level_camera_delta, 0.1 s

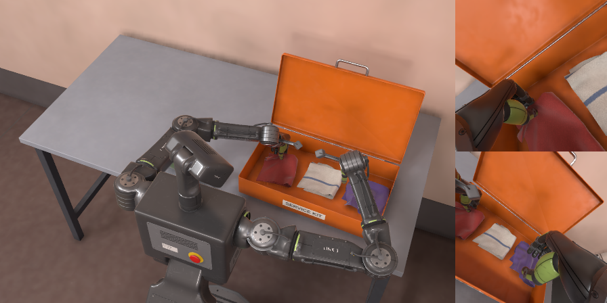R 369 1358 1118, -1 100 4, 41 -4 91, 30, tips 15 24 124, 21 69 125, 4 69 125, -13 70 122, -28 72 109. L 180 1511 1348, 2 100 -3, -43 -2 -90, 0, tips 15 -40 125, 20 -54 127, 4 -52 126, -13 -47 121, -28 -49 110. Base. Camera 1562, -2 74 67, 100 2 0

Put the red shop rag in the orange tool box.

R500500500500500500501t500500500i500500500m500500500r500500500 L506512514508500496500t502478491i499514495m501507497r500500500l500499500 B500500500
